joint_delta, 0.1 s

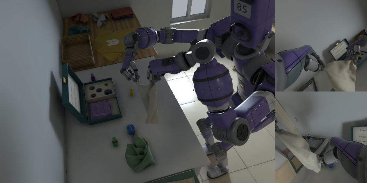R joints 104 44 -55 81 113 -63 27, 589 -86 287, -34 75 -57, 93 37 -6, 0, tips 13 41 125, 17 51 126, 7 45 63, -10 43 56. L joints 115 27 -34 103 56 -101 38, 564 80 430, 25 -19 -95, -92 27 -29, 0, tips 11 -44 125, 20 -50 125, 6 -45 63, -10 -43 56. Torso joints 371. Base. Camera 750 624 971, -15 -68 -72, -96 27 -5

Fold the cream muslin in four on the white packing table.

R529527487550451501535500t504517493i503484493m500499501r500500500 L480515512499526503508500t505486495i499514494m500500500r500500500 B500500500
